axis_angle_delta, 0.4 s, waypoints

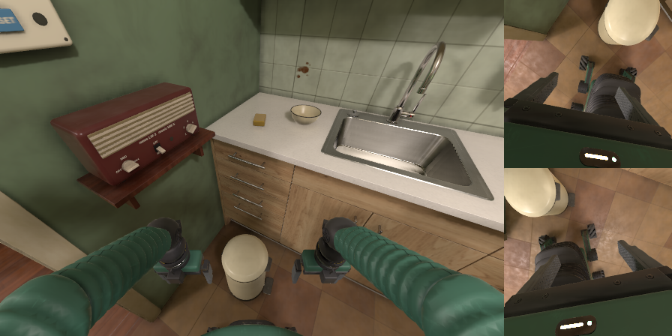R 311 -190 738, 0 0 -100, 0 -100 0, 110. L 311 190 737, 0 0 -100, 0 -100 0, 110. Base. Head 0 41. Camera 112 1 1360, 75 0 -66, 0 -100 0

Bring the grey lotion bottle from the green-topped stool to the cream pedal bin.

right position: 0.2 -0.2 -0.1; rotation: 0.67 0.74 -0.02 0.2
left position: 0.2 -0.2 0.0; rotation: 0.64 0.77 -0.08 0.2
base: -2.4 0.3 2.5
head: 0.1 0.0
